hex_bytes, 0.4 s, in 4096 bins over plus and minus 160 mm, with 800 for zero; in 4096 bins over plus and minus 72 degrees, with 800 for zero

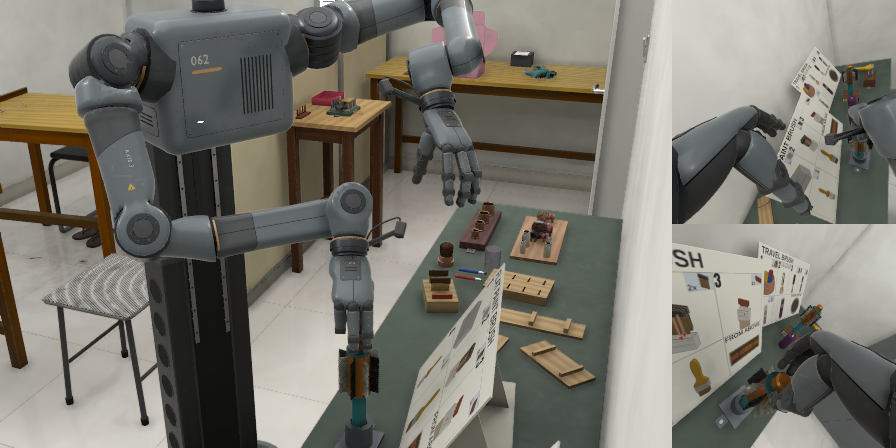R 32 660 1056, 0 100 0, -2 0 -100, 36, tips 17 21 124, 26 73 125, 6 73 125, -13 40 66. L 168 451 1206, -14 99 -8, -46 0 89, 96, tips 17 13 122, 29 -106 123, 6 -107 125, -18 -107 121. Base. Camera 885, -1 39 92, 100 1 0

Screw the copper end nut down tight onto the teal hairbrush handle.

8037FE7F57FE7F838AA0C800800800800800800800800800800800800800800800800800800000800800800800800800800800800800800800800800800
